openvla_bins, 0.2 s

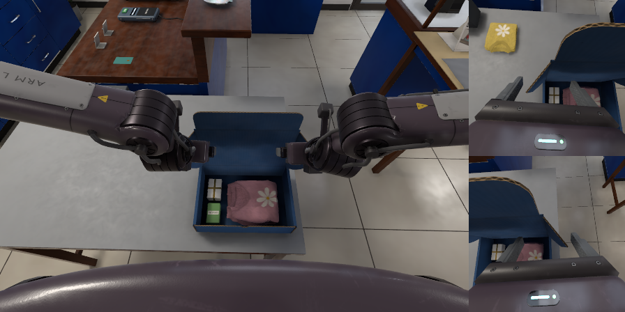R 172 -13 583, -2 -6 100, 100 -2 2, 98. L -109 -18 588, 5 -5 100, 100 7 -5, 98. Base. Head 0 57. Camera 716, 0 -54 -84

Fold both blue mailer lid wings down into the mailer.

128 135 126 128 122 119 219 128 137 124 128 129 130 219 128 128 128 128 128
